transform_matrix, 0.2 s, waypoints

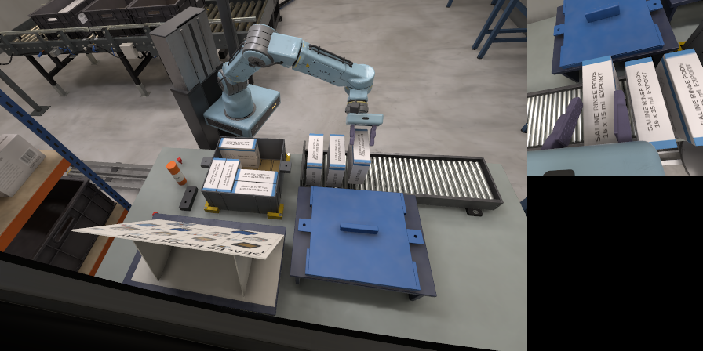R 680 -181 209, 28 -75 -60, -93 -36 2, 48. Base. Camera 773 -769 813, -38 46 -80, 85 51 -12
matrix: 0.234 -0.931 0.280 0.680 -0.552 -0.364 -0.750 -0.181 0.800 0.021 -0.599 0.209; gripper: 0.048
base: 0.000 0.000 0.000

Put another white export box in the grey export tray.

matrix: 0.227 -0.931 0.284 0.668 -0.553 -0.364 -0.750 -0.185 0.802 0.013 -0.597 0.295; gripper: 0.039
base: 0.000 0.001 0.000
